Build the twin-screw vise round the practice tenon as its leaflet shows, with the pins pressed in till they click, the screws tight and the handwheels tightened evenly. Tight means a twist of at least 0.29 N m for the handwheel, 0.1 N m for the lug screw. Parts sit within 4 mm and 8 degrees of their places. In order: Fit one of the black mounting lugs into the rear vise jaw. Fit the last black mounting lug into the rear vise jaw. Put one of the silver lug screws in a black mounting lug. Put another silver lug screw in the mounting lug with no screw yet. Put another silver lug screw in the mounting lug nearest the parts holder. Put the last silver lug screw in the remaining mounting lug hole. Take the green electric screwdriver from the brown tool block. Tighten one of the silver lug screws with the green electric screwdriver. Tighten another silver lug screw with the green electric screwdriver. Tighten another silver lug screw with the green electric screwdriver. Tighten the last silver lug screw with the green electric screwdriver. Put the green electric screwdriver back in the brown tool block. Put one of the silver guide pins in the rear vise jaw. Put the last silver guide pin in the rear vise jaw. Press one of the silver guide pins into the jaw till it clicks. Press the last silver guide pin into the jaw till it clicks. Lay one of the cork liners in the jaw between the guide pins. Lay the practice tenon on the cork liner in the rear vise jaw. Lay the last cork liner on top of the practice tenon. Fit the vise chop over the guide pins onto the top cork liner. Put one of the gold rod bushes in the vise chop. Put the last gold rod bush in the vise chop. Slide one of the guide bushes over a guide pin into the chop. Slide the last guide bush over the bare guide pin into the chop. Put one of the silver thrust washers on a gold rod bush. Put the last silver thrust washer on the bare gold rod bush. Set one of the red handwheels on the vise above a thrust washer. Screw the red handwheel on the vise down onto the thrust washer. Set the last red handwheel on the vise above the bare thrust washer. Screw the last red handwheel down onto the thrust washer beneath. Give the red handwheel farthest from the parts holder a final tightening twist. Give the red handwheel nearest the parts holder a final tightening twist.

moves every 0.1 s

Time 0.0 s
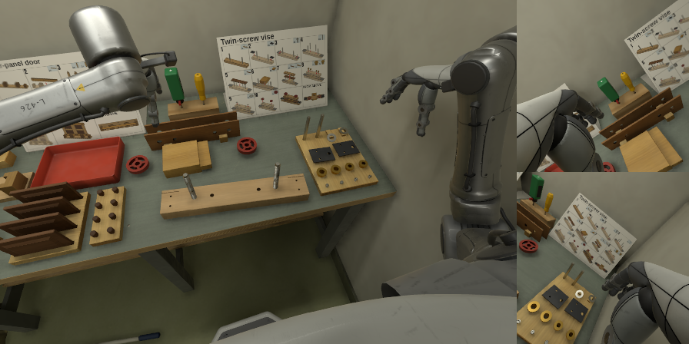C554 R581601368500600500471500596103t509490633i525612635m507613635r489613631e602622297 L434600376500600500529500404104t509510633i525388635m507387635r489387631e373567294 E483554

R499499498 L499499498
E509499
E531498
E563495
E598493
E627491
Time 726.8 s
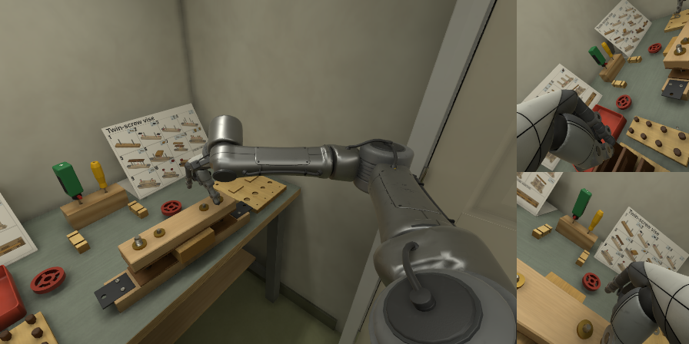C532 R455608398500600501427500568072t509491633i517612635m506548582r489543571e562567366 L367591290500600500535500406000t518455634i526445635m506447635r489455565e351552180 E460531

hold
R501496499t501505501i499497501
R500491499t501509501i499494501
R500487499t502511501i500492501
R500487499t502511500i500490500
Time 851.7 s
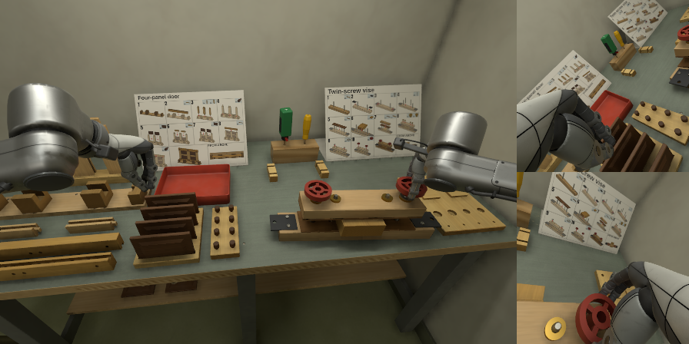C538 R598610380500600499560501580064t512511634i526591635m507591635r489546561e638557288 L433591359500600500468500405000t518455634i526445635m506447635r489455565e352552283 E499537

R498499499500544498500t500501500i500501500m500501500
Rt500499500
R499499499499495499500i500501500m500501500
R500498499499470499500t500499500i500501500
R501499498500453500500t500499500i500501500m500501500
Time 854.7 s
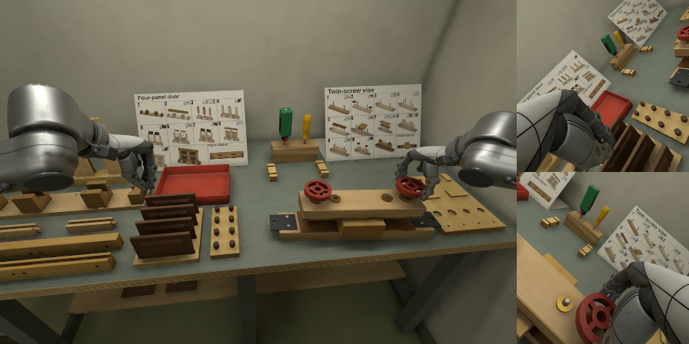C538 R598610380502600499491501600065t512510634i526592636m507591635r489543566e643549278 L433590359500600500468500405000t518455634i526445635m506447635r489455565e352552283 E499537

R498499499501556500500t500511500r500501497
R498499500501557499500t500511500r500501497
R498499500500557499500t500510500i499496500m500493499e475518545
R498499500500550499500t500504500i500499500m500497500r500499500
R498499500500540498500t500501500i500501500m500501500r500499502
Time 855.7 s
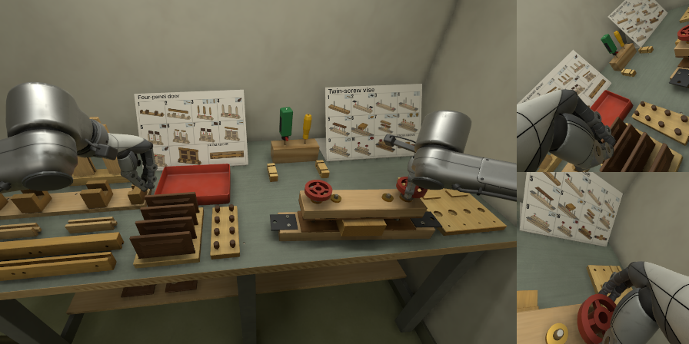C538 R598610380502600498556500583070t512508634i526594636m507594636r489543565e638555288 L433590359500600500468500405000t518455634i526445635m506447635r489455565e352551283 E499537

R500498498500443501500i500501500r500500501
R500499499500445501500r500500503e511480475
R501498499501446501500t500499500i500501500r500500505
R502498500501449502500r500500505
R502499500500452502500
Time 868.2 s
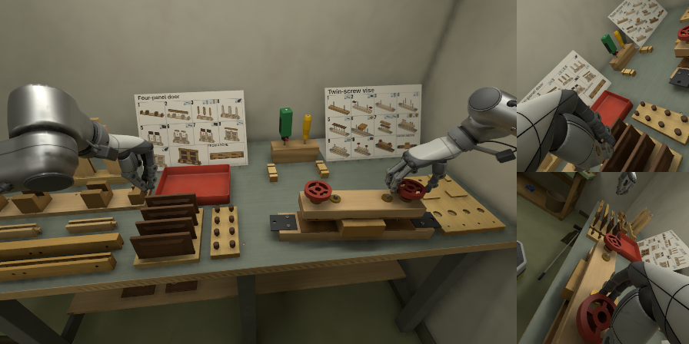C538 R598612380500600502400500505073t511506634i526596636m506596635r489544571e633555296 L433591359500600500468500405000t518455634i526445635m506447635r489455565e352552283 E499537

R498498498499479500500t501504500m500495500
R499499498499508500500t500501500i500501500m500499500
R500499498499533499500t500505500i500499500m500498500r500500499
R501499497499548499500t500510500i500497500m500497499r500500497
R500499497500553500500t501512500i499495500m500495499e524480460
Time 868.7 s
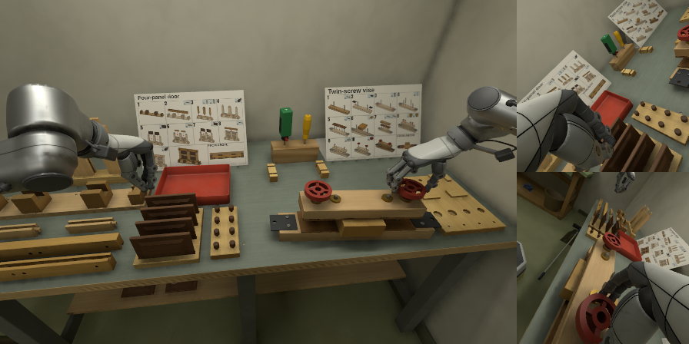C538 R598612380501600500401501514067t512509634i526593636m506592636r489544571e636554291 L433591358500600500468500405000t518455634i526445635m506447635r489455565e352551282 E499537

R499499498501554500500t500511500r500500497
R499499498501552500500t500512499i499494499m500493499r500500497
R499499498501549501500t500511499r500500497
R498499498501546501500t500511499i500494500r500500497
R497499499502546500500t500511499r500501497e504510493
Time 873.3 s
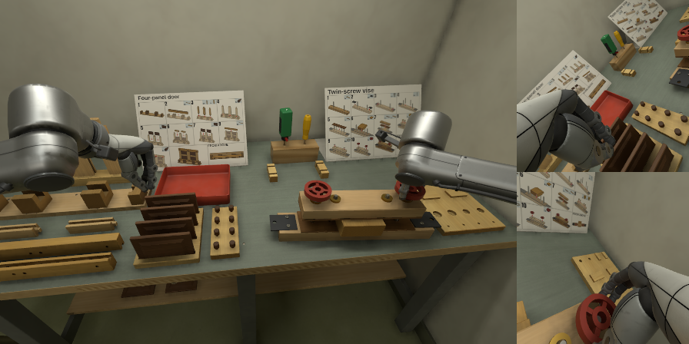C538 R598612380500600499583500555063t512510634i526590635m506590636r489546561e633560296 L433591359500600500468500405000t518455634i526445635m506447635r489455565e352552283 E499537

R498497501500510500500t501529496
R498497501501510500500t501529496
R498497500501510500500t501529496
R498497501500508500500t501529496
R498497501t501529496
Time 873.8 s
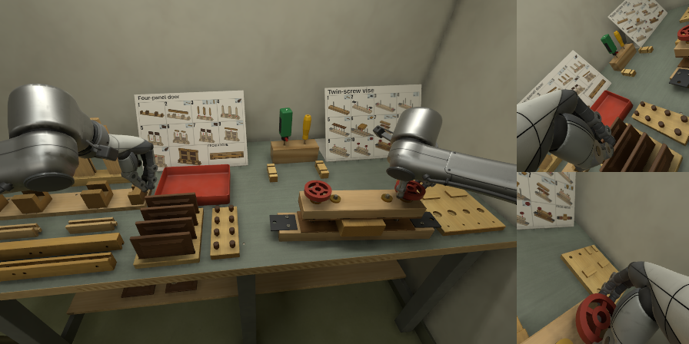C538 R598612380500600499591500542063t512510634i526590635m507590635r489546561e630562300 L433591359500600500468500405000t518455634i526445635m506447635r489455565e352552283 E499537

Rt501529496
R498497501501501500500t501529496
Rt501529496
R499499499500500500500t501529496
Rt501529496i498487499
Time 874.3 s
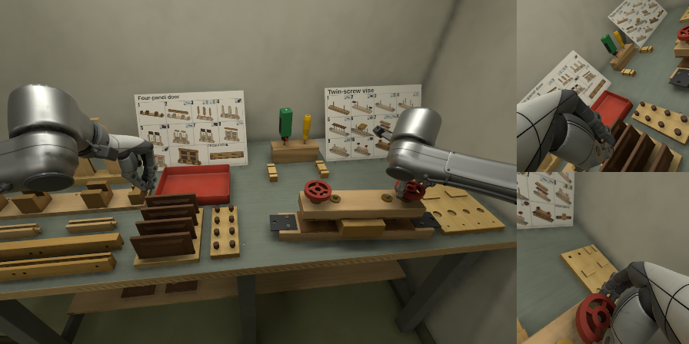C538 R598612380500600499591500542063t512511634i526590635m507590635r489546561e630562300 L433591359500600500468500405000t518455634i526445635m506447635r489455565e352552283 E499537

Rt501528496
Rt501528496
Rt501528496
R500499499500500500500t501528496
Rt501528496
Rt501528496
Rt501528496
Rt501528496
Rt501528496
Rt501528496
Rt501528496
Rt500521497i499490499m500490498
Rt500507500i500497500m500496500
Rt500499500i500501500m500501500
hold
Ri500501500m500501500
Rt500499500i500501500m500501500
Rt500498500i500503500m500503500
Rt499494500i499506500m500506500r500499503
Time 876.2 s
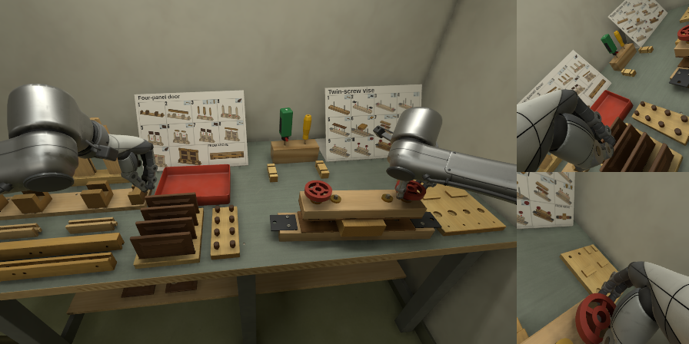C538 R598612380500600498591500542069t512508634i527593635m507593636r489546561e630562299 L433591359500600500468500405000t518455634i526445635m506447635r489455565e352552283 E499537

Rt499496500i499505500m500504500r500499506
Rt500498500i499502500r500499506
Rt500501500i500499500r500499506
Rr500499505
Rr500499504
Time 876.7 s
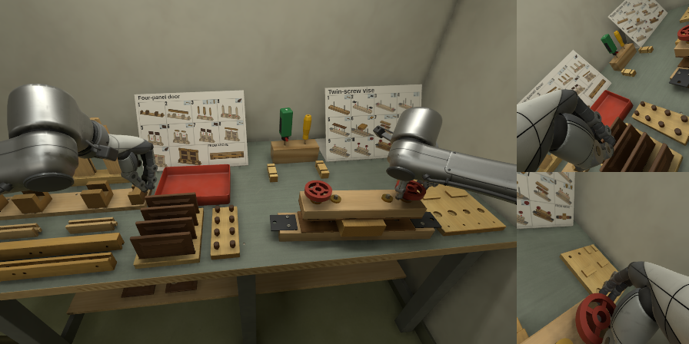C538 R598612380500600498591500542076t511505634i526597635m507597636r489544569e630562299 L433591359500600500468500405000t518455634i526445635m506447635r489455565e352552283 E499537

hold
hold
R499497500501489500500
R499496502501476500500
R500496501501464500500
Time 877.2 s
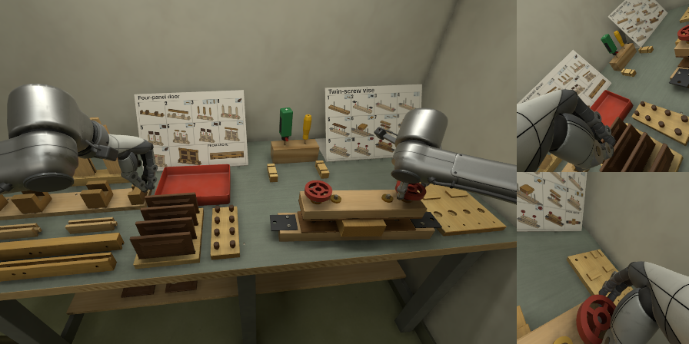C538 R598612380501600499583500555076t511505634i526597635m507597636r489544571e633561296 L433591359500600500468500405000t518455634i526445635m506447635r489455565e352552282 E499537

R500498500501455500500
R500499499501451500500e521483466
R500499498501451500500
R500498498501457500500
R500498499501466501500
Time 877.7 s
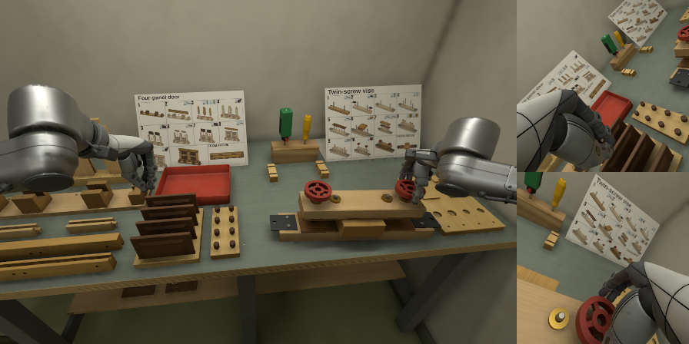C538 R598612381502600500519500598076t511505634i526597635m507597636r489544571e642553281 L433591359500600500468500405000t518455634i526445635m506447635r489455565e352552283 E499537

R500498499501481501500
R501499499501493501500
Rt500501500
hold
Ri500498500m500498500
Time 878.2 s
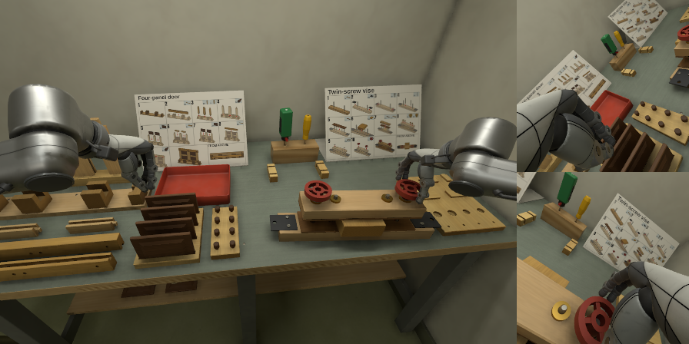C538 R598612381501600501502499600075t511505634i526597635m507597636r489544571e643552278 L433591359500600500468500405000t518455634i526445635m506447635r489455565e352552283 E499537

Rt501505500i500495500m500495500
Rt501508500i500492500m500492500
Rt500499500i500490500m500490500
Rt500503500i499500500m500500499
Rt500512500i499499500m500499499r500500498
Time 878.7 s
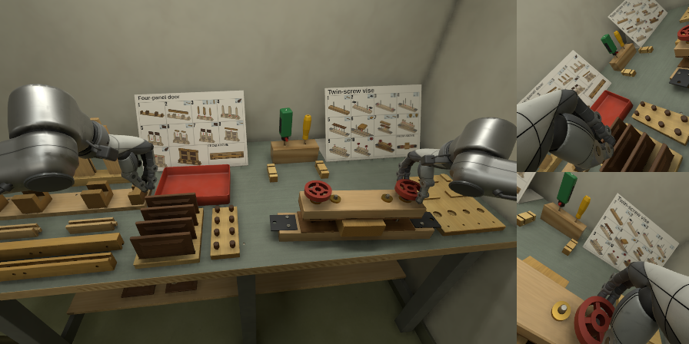C538 R598612381501600501502499600067t511506634i525589636m507590635r489544571e643552278 L433591359500600500468500405000t518455634i526445635m506447635r489455565e352552283 E499537

Rt501524499i499495500m500495499r500500497
Rt502528497i499490499m500490498r500500497
Rt501526497r500500497
Rt502528496i499487498m499487497r500500497
Rt502528496m499488498r500500497
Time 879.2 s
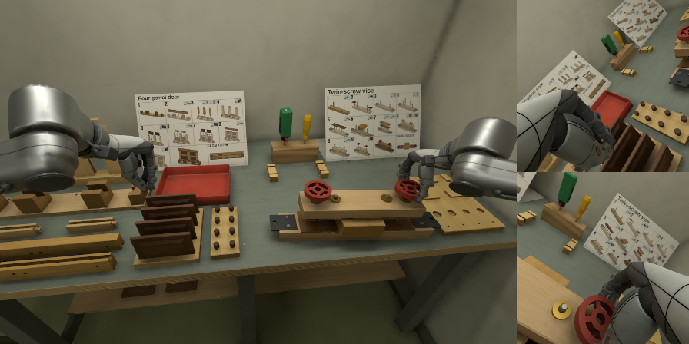C538 R598612381501600501502499600063t512509634i525588635m507588635r489544566e643552279 L433591359500600500468500405000t518455634i526445635m506447635r489455565e352552283 E499537

Rt502528496r500501497
R499498500t502529496i499488499m500489498r500501497
Rt502529496r500501497
R499499499500503500500t502529496r500501497
R499500499500507500500t502529496
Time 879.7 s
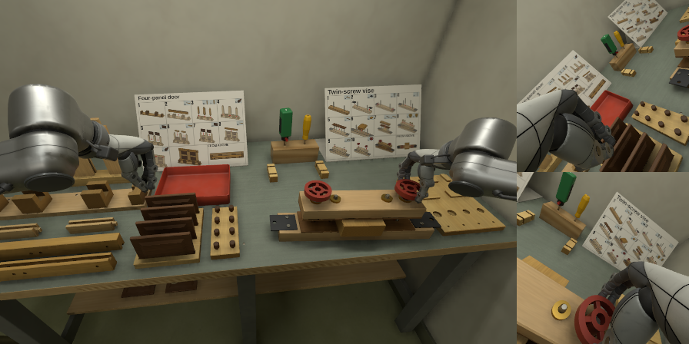C538 R598612381501600501503499600063t512509634i525588635m507588635r489545562e643552279 L433591359500600500468500405000t518455634i526445635m506447635r489455565e352552283 E499537

R499500499500509500500t502529496r500501498
R499500499500510500500t502528496r500501499
R499500499500511500500t501528496
R499500499500511500500t501528496
R499500499499511500500t501528496
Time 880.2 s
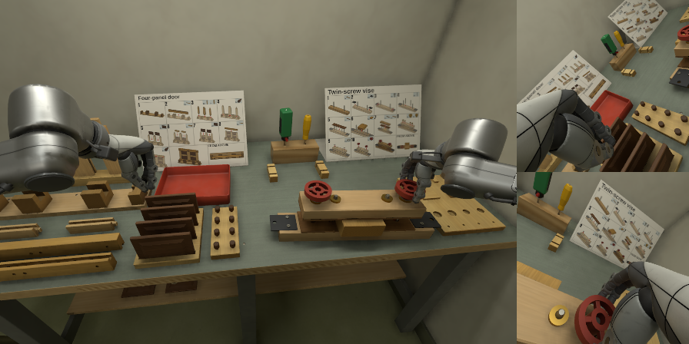C538 R598612381501600500521499598063t512509634i526588635m507589635r489546560e642554280 L433591359500600500468500405000t518455634i526445635m506447635r489455565e352552283 E499537

R499500499499510500500t501528496
R499500499500511500500t501528496
R499500499500511500500t502528496
R498500499500511500500t502528496
R498500500500511500500t502528497
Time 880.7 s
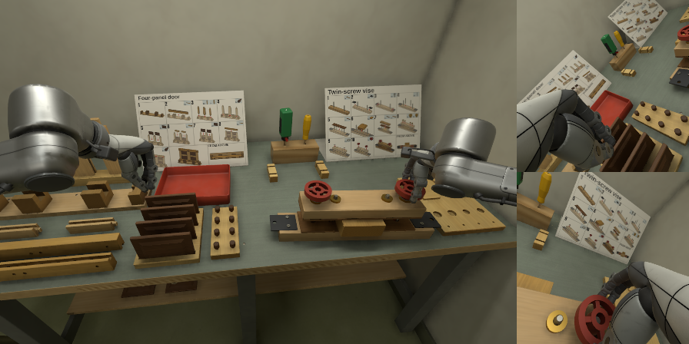C538 R598612381501600500536499593063t512509634i526588635m507589635r489546560e641555283 L433591359500600500468500405000t518455634i526445635m506447635r489455565e352552283 E499537

R498500500500511500500t502528497
R498500499499511500500t502528496e494501512
R498500499499510500500t502528496
R499499499500497500500t502528496e500502500
R499499499501494500500t502528496
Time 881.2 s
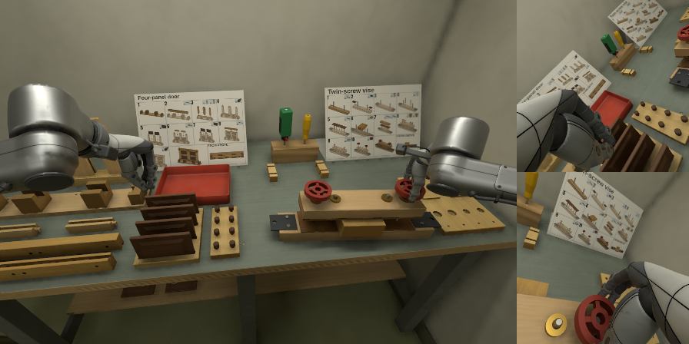C538 R598612380501600500541500591063t512509634i526588635m507588635r489546560e640556285 L433591359500600500468500405000t518455634i526445635m506447635r489455565e352552283 E499537

Rt502528496
Rt502528497
R499499500t502528497
Rt501514499i499493499m500494499
Rt500501500i500501500m500500501
Rt500500499m500501500
Rt500500499i500501500m500501500
Rt500501500i500501500m500501499
Rt500500501i500502500m500501500
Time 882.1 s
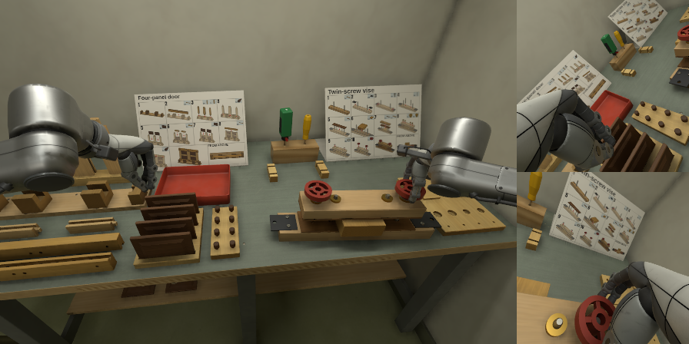C538 R598612381501600500542499591067t511506633i526590635m506590635r489546560e640556284 L433591359500600500468500405000t518455634i526445635m506447635r489455565e352552283 E499537

Rt499496501i500505500m500505500
Rt499494500i500508500m500508500r500498505
Rt499496500r500497507
Rt500499500r500498508
Rt500502500r500499506
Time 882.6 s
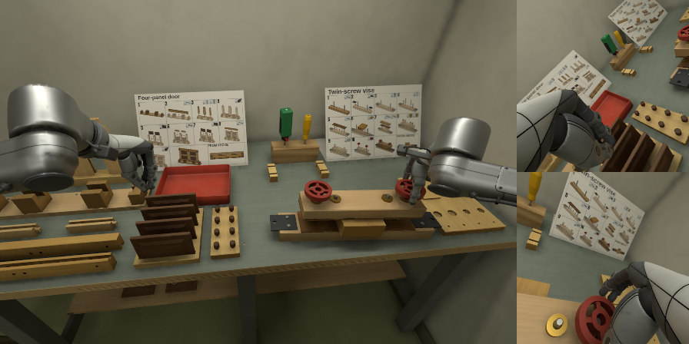C538 R598612381501600500542499591080t511502634i526598635m506598635r489544567e640556284 L433591359500600500468500405000t518455634i526445635m506447635r489455565e352552283 E499537

Rr500500504
hold
Rr500500501
hold
R500495499
R500487499
R500479498
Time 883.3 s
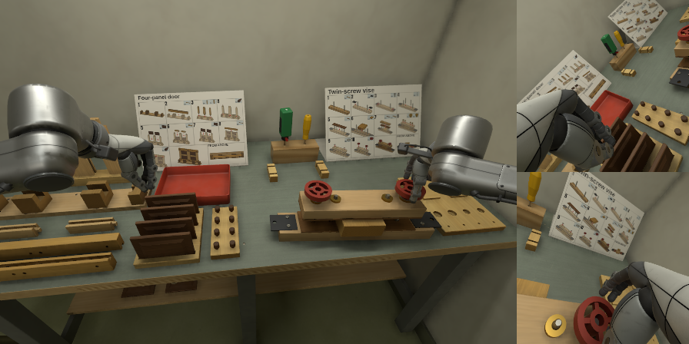C538 R598610381501600500542499591078t511504634i526598635m506598635r489543571e640555284 L433591359500600500468500405000t518455634i526445635m506447635r489455565e352552283 E499537

R500474498
R494475498500497500500
R483481499500493500500
R471487499500489500500
R460491498500485500500
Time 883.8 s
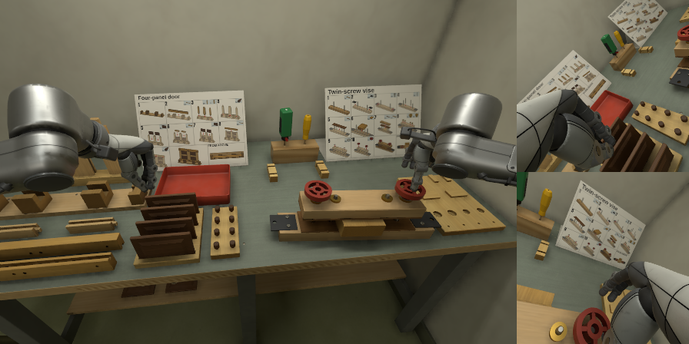C538 R594600380501600501536499593078t511504634i526598635m506598635r489543571e640552286 L433591359500600500468500405000t518455634i526445635m506447635r489455565e352552283 E499537

R454493498500482500500
R452494498500481501500
R452495497500481501500e490504519
R453495497500482501500e488503520
R453496497499482501500e486503522
